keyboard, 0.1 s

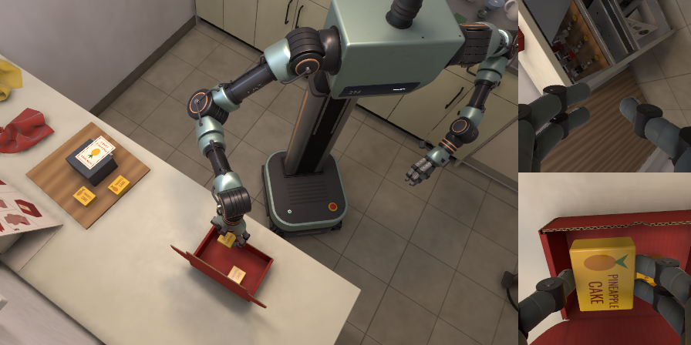R -8 1105 311, -6 99 -9, 86 0 -52, 44, tips 0 -31 145, 12 30 147, -12 30 146. L 643 1140 536, -56 64 -53, 70 70 10, 25, tips 0 22 145, 12 -20 147, -12 -20 147. Base. Camera 1244, 7 90 43, 100 -8 0

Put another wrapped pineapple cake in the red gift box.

R> a1 x14 L> a1 x1
